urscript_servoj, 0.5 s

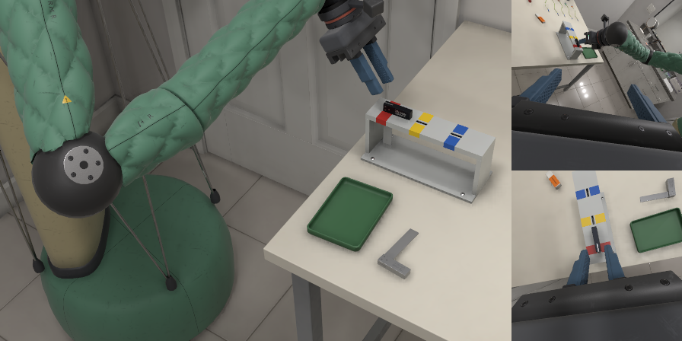R joints 11 51 -33 127 -164 96 81, 614 -365 951, 44 -33 -84, -60 -80 0, 26. L joints 9 10 -10 135 74 -93 173, 530 19 1166, 5 -91 -41, -88 -24 42, 110. Torso joints 858. Camera 463 -1373 1736, -5 72 -69, 100 -1 -9
servoj([0.1995, 0.8917, -0.5776, 2.2218, -2.8674, 1.6771, 1.4168]) # right
rq_move(195) # right
servoj([0.1639, 0.1812, -0.1712, 2.3539, 1.2889, -1.6289, 3.0148]) # left
rq_move(0) # left
set_torso([0.858])

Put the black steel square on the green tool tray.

servoj([0.2228, 0.9130, -0.6373, 2.1382, -2.8689, 1.5822, 1.4401]) # right
servoj([0.1634, 0.1815, -0.1704, 2.3548, 1.2899, -1.6290, 3.0147]) # left
